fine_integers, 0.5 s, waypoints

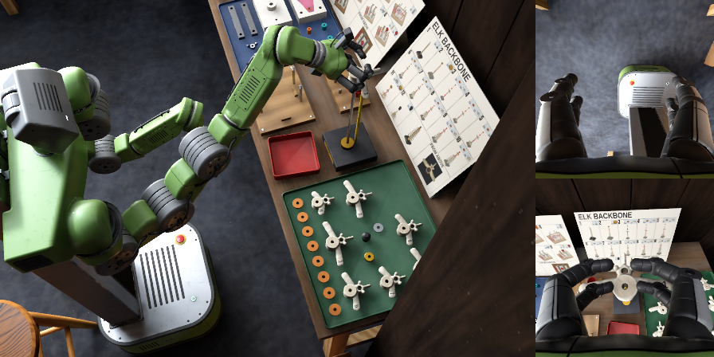R 789 2 1194, 80 -2 -60, -2 -100 0, 20, tips 18 -21 129, 18 15 128, -18 24 131, -18 -23 130. L 342 184 715, 0 0 -100, 0 -100 0, 126, tips 18 74 147, 18 -74 147, -18 -74 147, -18 74 147. Base. Camera 401 -746 2196, 7 47 -88, 96 -28 -7
78929,210,119447,28056,-267,13936,1962,1842,-2083,12878,1842,1479,12788,-1842,2363,13056,-1842,-2344,13034,34240,18437,71510,31395,14,0,12610,1842,7401,14657,1842,-7408,14653,-1842,-7408,14653,-1842,7409,14653,0,0,0

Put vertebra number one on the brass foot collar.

78895,136,100743,28053,-276,13937,1980,1842,-2069,12870,1842,1457,12775,-1842,1654,12803,-1842,-1629,12763,34243,18423,71511,31405,14,-2,12610,1842,7402,14657,1842,-7408,14653,-1842,-7408,14653,-1842,7409,14653,-1,9,1
